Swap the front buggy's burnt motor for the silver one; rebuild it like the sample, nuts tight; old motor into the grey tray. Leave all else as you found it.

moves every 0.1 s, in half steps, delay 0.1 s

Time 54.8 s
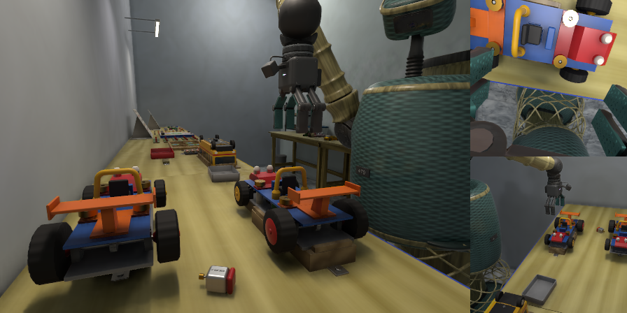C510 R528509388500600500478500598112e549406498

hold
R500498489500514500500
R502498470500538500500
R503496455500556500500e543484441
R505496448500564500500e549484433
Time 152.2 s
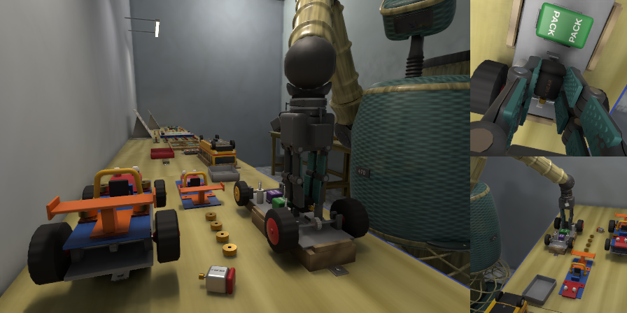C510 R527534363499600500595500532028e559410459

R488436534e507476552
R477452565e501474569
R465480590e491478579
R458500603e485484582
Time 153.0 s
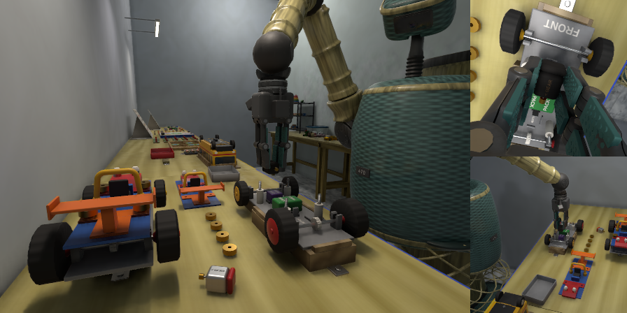C510 R513526398500600500595501532028e556403491

R461508603e494498579
R461508603e495500578
R459508604e495500578
R459508604e497502576
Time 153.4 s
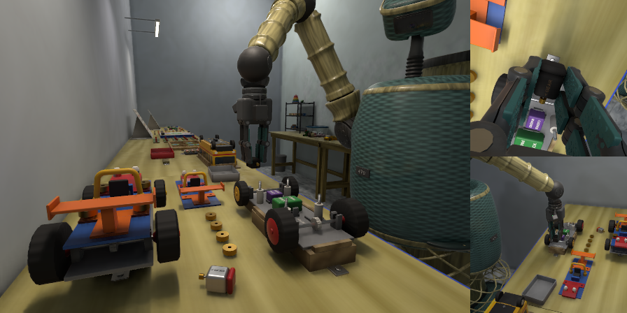C510 R505528421500600500595501533028e554403509

R459508604e499506576
R459508604e501508578
R460506604e501510578
R459508604e501512575
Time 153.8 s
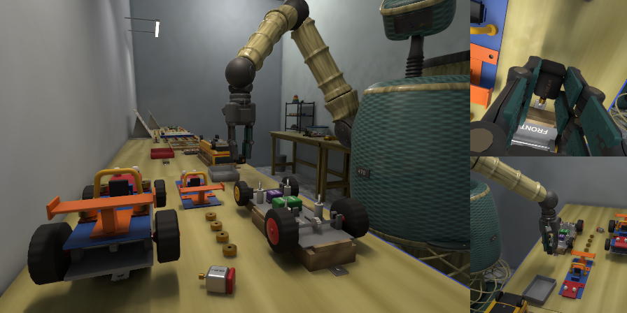C510 R497529441500600499595501533028e553404522

R460508601e502514574
R460508601e505516574
R460508601e508518571
R461518597e504522564
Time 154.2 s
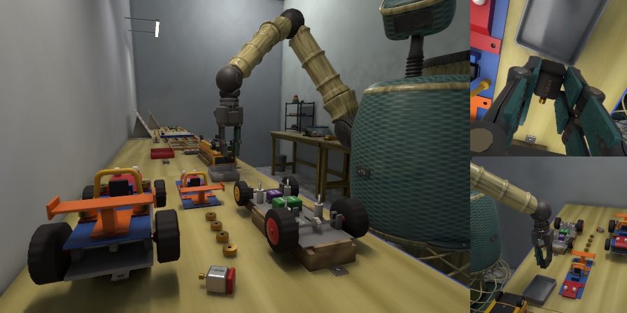C510 R489532464500600499595500533028e554408540

R465528585e497522551
R477536554e488516525
R491536523
R497524506
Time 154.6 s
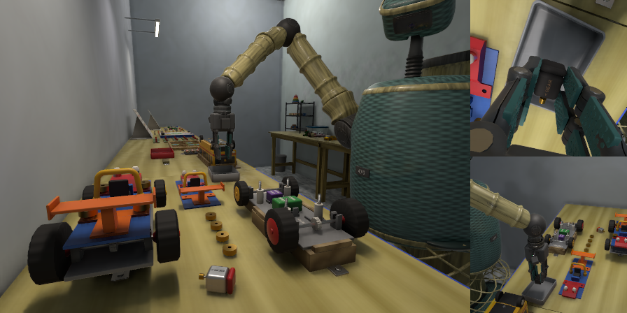C510 R483539480500600500595500533028e552413551

hold
hold
hold
R500516497
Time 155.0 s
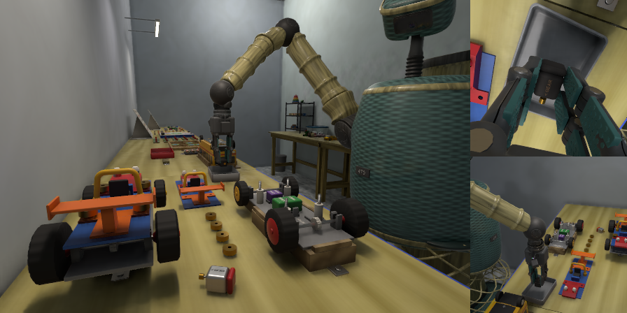C510 R482540480499600500595501533028e551413550

R500534497
R500540500
R500534500e480510497
R501524499
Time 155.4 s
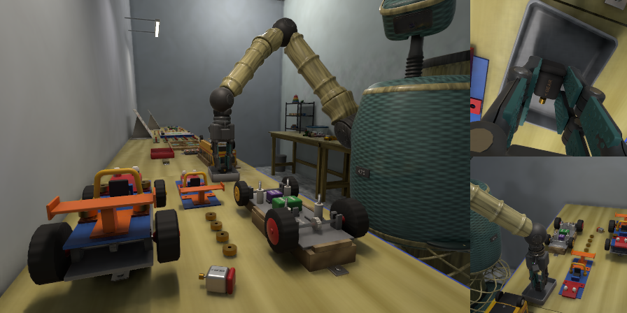C510 R482547480500600501595500533028e548414548

R500516500
R500508500
hold
hold
R501500499500500500510
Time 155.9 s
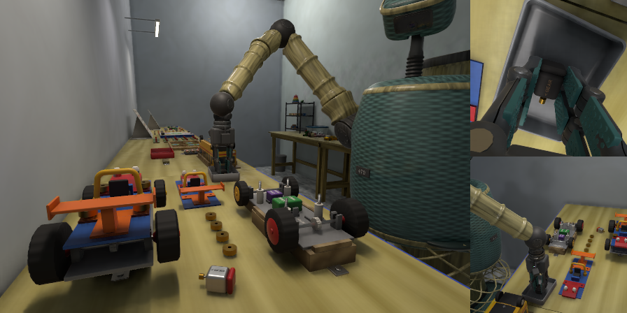C510 R482550480499600500595501533028e546415547

hold
hold
R499500499
hold
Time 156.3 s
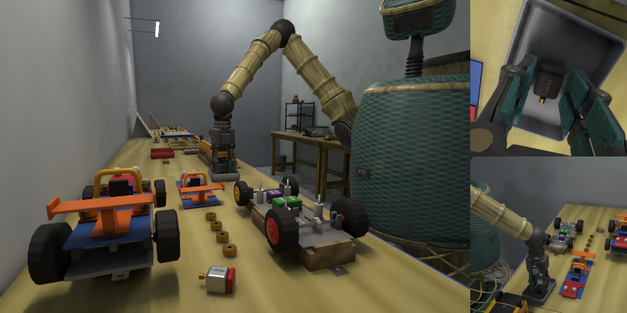C510 R483550480499600500595500533038e546415547

hold
hold
R500480500
R500460497
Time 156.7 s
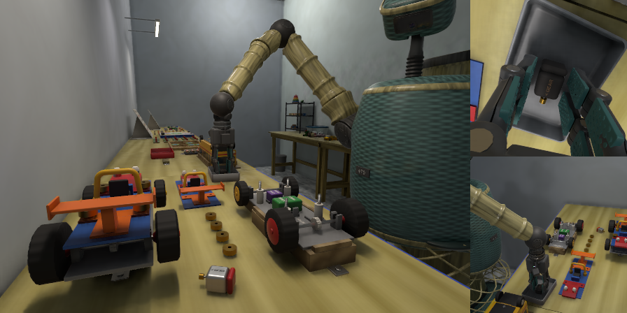C510 R482549480499600500595500533038e547415547

R502442484500494500500e524490516
R503438466500486500505e517492509
R503452435500482500500e500492477
R505470408500482500500e481492449
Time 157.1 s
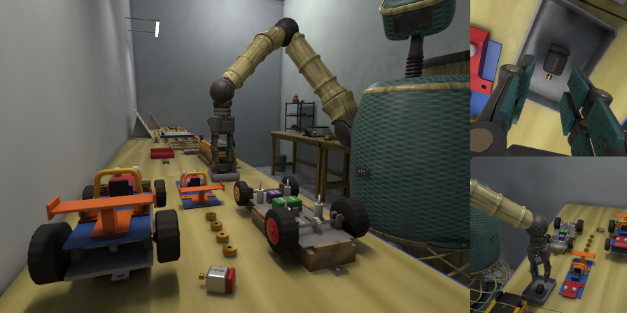C510 R483538475499600500592501539043e550413549

R505482394500482500500e471496436
R505484394500482500500e471498433
R505484394500482500500e472502432
R505484394499482499500e472502432
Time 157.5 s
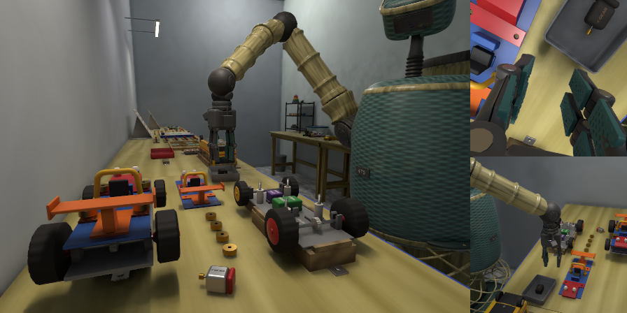C510 R484533452499600501586501551043e545412536

R505484394499484499500e472504432
R504484395500484500500e475506432
R504484395499482501500e478508432
R505484394497482500504e478510432
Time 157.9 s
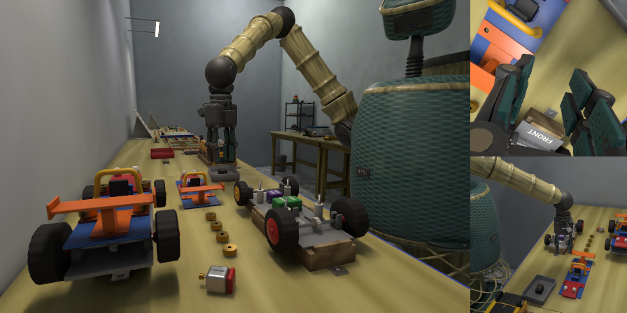C510 R485529426499600501577500563043e538413516

R507484395499482499500e479512431
R505486394500482500500e479514428
R504484395499482501500e482516428
R504484395499482501500e484518429
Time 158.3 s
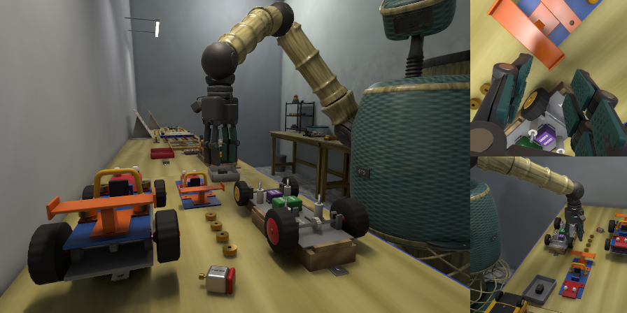C510 R486526403499600501568500573047e534416500

R505484397500482500500e484522426
R505484394499482499500e487524424
R505484394497484500500e489524424
R505484394499482501500e491526422
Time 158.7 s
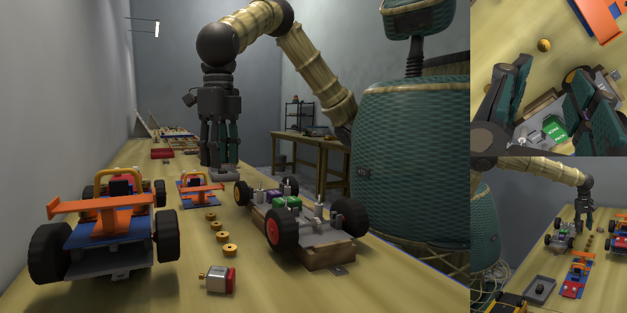C510 R487523383500600501559500581047e532420487

R505484394499482501500e492530421
R504486395499482501503e494534419
R505484397500482500500e498538418
R505484394500482500500e501540415
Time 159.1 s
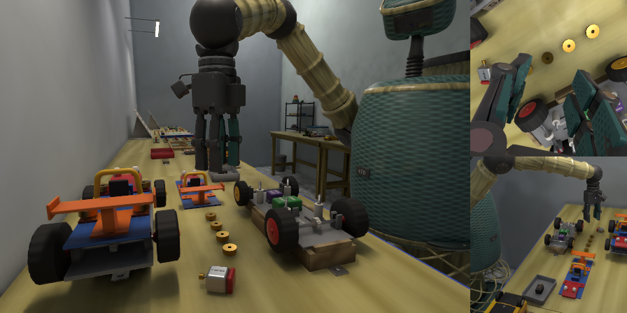C510 R488519357500600501546500589050e530428464

R505492394499482501500e502546414
R505502397499480501500e501552415
R504530410499478501500
R502562428499476501500
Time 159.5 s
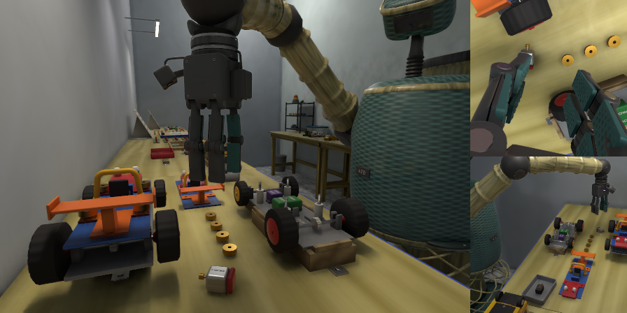C510 R489518337499600501534500594050e530437450

R502582456497478500500
R500586483497482500500e479542481
R499570499499488501500e480530494
R499546501499494501500
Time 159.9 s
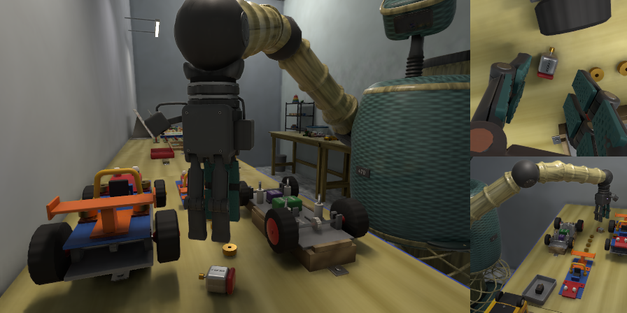C510 R489536329500600500519500598050e527448440

R501520501500496500500
hold
R499500501
hold
hold
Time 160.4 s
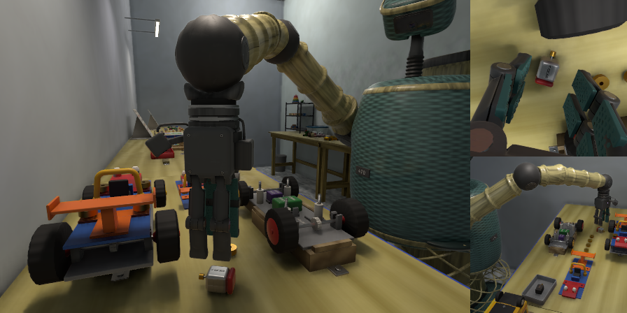C510 R489540329499600500517500599050e526451439

hold
R503518500500500500490
R503536500
R501540499
R501534499
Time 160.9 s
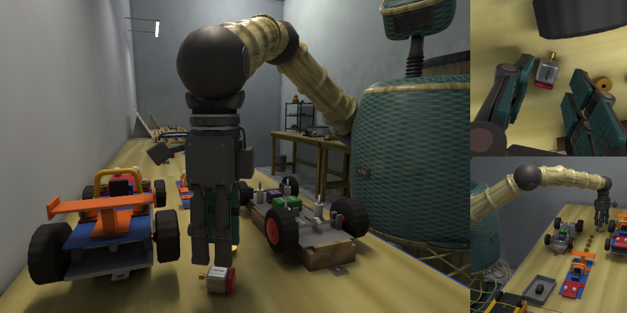C510 R489544329500600500517500599039e525452439

R501530499e493514499
R500526500e492512500
R500516500e497506500
Re500502500
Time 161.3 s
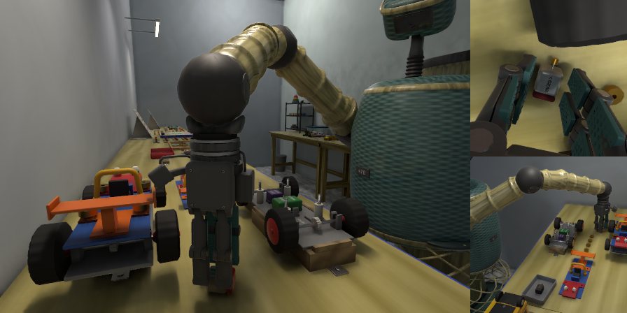C510 R489551329500600500517500599040e524455438

R501500501
hold
R500500500500500500478
hold
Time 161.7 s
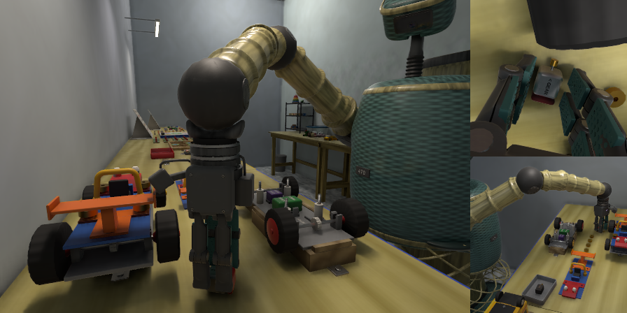C510 R489551329500600500517500599040e524455438

hold
hold
hold
hold
R503480503500492500500
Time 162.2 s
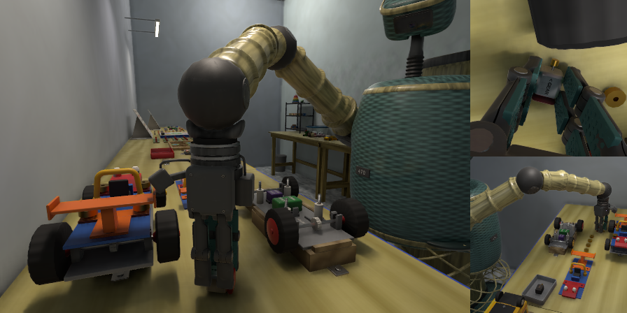C510 R489551329500600500517500599028e524455438

R506458506500480500500
R513436510499462501500
R518426513500446500500e494474534
R520426517501440499500e490478538
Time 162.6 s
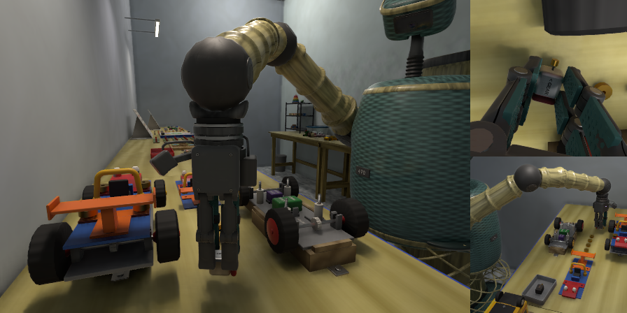C510 R491541330499600500496500600028e524450443

R521430519501438499500e491480537
R528440523500436500500e491478540
R532450530500438500500e490480544
R538462536501438499500e487482547
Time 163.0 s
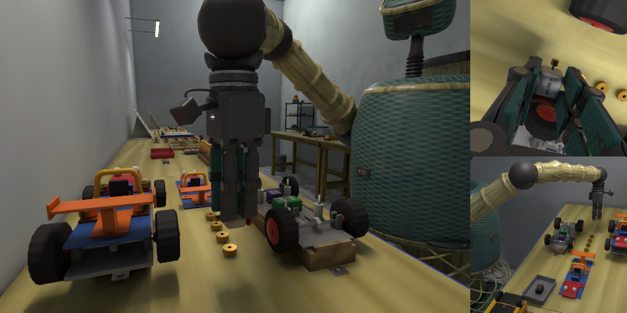C510 R497527335499600500450500587028e522445452

R542472540501438499500e487484549
R551482546501438499500e485484554
R558492550501438499500e483488556
R558496553500436500500e480492556
